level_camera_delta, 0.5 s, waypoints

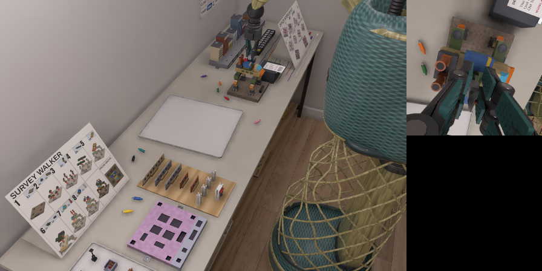R 263 959 1772, 0 100 -1, 90 -1 -45, 15. Base. Camera 1188, 0 66 75, 100 -1 0

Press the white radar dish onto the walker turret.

R499502500501500500485 B500500500
